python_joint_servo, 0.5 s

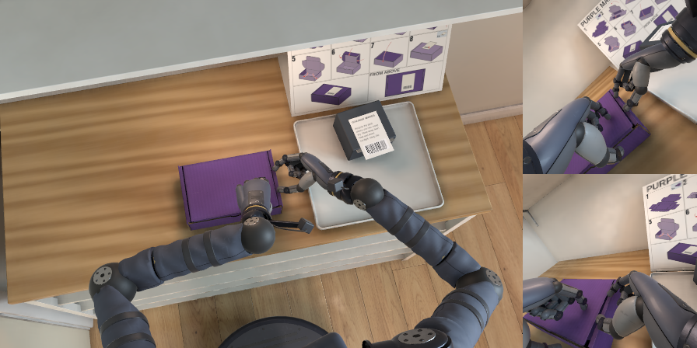R joints 21 46 -34 108 63 -33 52, 535 -114 880, 4 83 -56, 100 -3 3, 23, tips 20 21 124, 17 75 125, 6 44 72, -10 41 64, -21 40 58. L joints 61 15 -79 110 24 -92 73, 489 -53 887, 9 -1 -100, -97 20 -9, 36, tips 16 -14 124, 15 -85 125, 6 -44 73, -10 -40 65, -21 -39 58. Torso joints 664. Base. Camera 152 39 2115, 31 -9 -95, -25 -97 1
right.servo_j([0.359, 0.804, -0.600, 1.894, 1.100, -0.584, 0.901])
right.gripper.move(0.023)
right.move_thumb(0.020, 0.021, 0.124)
right.move_index(0.017, 0.075, 0.125)
right.move_middle(0.006, 0.044, 0.072)
right.move_ring(-0.010, 0.041, 0.064)
right.move_little(-0.021, 0.040, 0.058)
left.servo_j([1.072, 0.257, -1.371, 1.926, 0.414, -1.601, 1.271])
left.gripper.move(0.036)
left.move_thumb(0.016, -0.014, 0.124)
left.move_index(0.015, -0.085, 0.125)
left.move_middle(0.006, -0.044, 0.073)
left.move_ring(-0.010, -0.040, 0.065)
left.move_little(-0.021, -0.039, 0.058)
torso.move(0.664)
base.move(0.000, 0.000, 0.000)

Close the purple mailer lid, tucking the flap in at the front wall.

right.servo_j([0.363, 0.795, -0.616, 1.873, 1.102, -0.601, 0.894])
right.gripper.move(0.027)
right.move_thumb(0.015, 0.017, 0.124)
right.move_index(0.015, 0.077, 0.125)
left.servo_j([1.068, 0.254, -1.374, 1.901, 0.427, -1.586, 1.264])
left.gripper.move(0.041)
left.move_thumb(0.015, -0.008, 0.124)
left.move_middle(0.006, -0.044, 0.074)
left.move_ring(-0.010, -0.040, 0.066)
left.move_little(-0.021, -0.039, 0.060)
